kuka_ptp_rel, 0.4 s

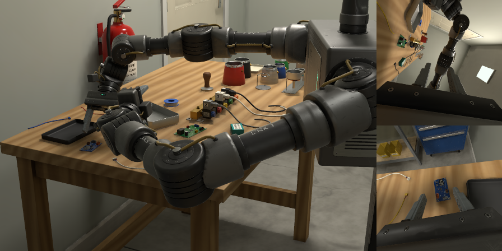R joints 88 19 -102 28 -58 50 -144, 737 -212 46, 15 69 -71, 98 -22 0, 64. L joints 71 23 -76 84 -16 39 -12, 559 -70 195, -17 -98 5, 17 3 98, 40. Torso joints 637. Base. Camera 318 1320 634, 9 -93 -35, -100 -9 -1

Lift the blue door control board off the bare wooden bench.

R: PTP_REL {A1 -1.80, A2 -2.88, A3 -3.99, A4 -3.71, A5 5.03, A6 2.65, A7 3.11}
L: PTP_REL {A1 0.01, A2 -0.01, A3 -0.01, A4 0.07, A5 0.00, A6 -0.08, A7 0.00}
